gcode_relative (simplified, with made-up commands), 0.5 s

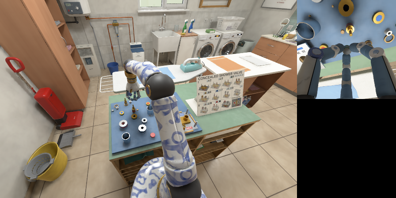R 609 83 146, 1 0 -100, 75 66 0, 14, tips 0 -14 146, 14 7 146, -13 7 147. Base. Camera 20 131 686, 71 -18 -68, -25 -97 0

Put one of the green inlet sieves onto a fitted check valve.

G91 G1 X-74.7 Y-87.7 Z7.6 A0.1 B0.0 C-9.5 S0.0
